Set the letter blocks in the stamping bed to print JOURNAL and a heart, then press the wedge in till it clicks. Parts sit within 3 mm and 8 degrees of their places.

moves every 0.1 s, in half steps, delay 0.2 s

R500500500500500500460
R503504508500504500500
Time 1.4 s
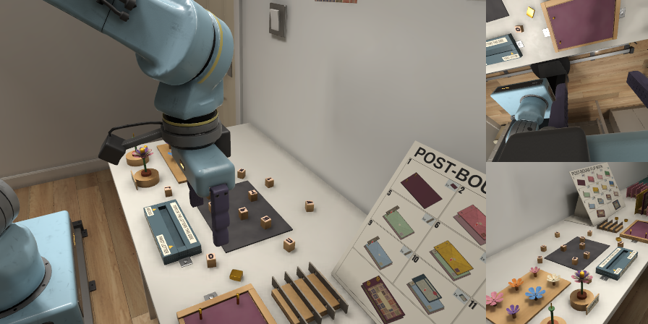C530 R481572342499600500544500410072e406495364

R508510523500508500500
R517520551500518500500
R523532576500530500500
R531540598500538500500
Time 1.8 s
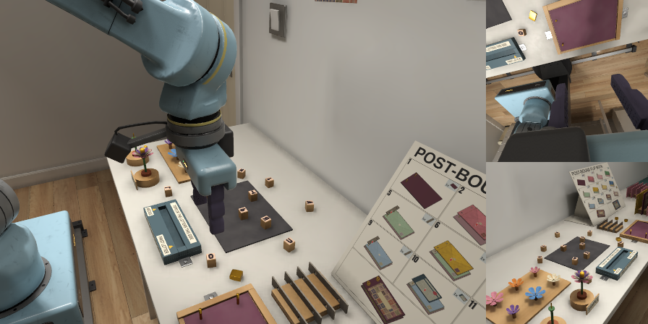C530 R482573346499600500540500408047e407495365

R536544609500542500500
R536546615500544500500
R534546613502544500500
R536548615502544500500
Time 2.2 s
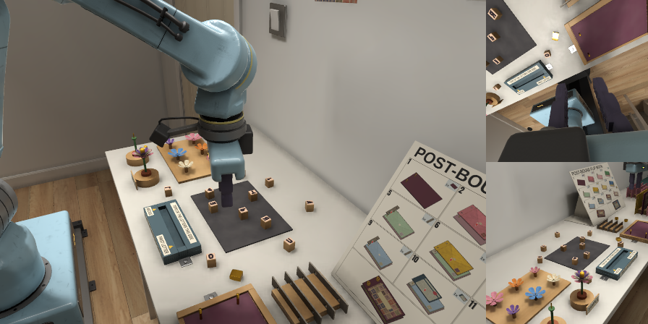C530 R489582367499600500512500401032e413497371

R536548615500544500500
R536546613500544498500
R534546611502544498500
R534546613502546500500
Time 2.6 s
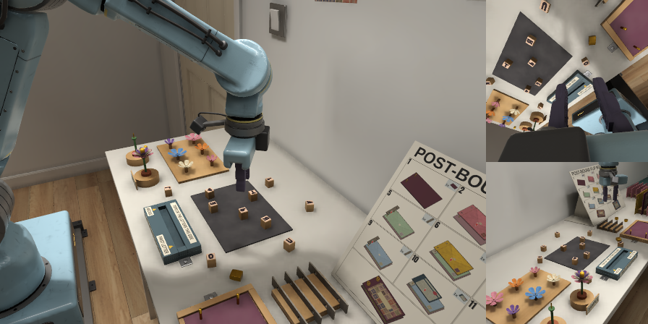C530 R497593393499600500479500402032e423503382

R536546613500546500500
R536546613500544500500
R536546613502544500500
R536546615502544500500
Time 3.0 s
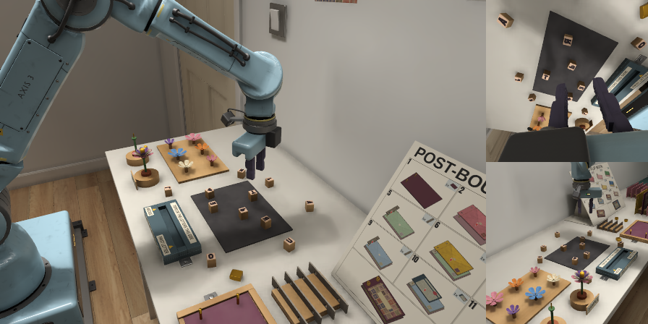C530 R504603417500600500447500415032e433512397

R536546613500544500500
R534550607500542500500
R531552596502538498500
R522548570502528498500
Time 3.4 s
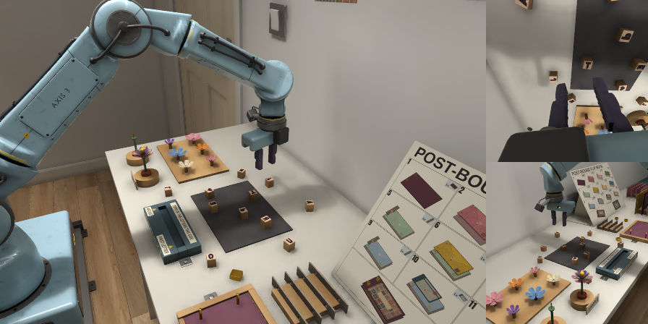C530 R512613443499600500422499437032e441527414

R511540537500514500500
R507524513500506500500
hold
hold
